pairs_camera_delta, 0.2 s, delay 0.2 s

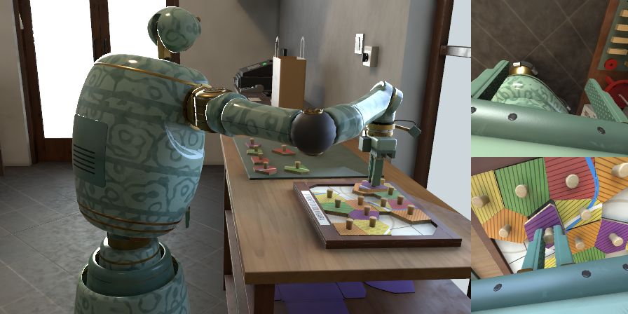R 360 58 1141, -2 96 28, 7 28 -96, 14. L -254 267 1764, -2 96 27, 100 4 -8, 110. Base. Camera 1243, 2 -96 -28

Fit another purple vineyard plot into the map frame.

R: position x=-2 y=+8 z=+2 rotation rx=+0.0 ry=+0.2 rz=+0.1 grip=-14 | L: position x=+0 y=+0 z=+0 | base forward=+0 left=+0 turn_left=+0.0
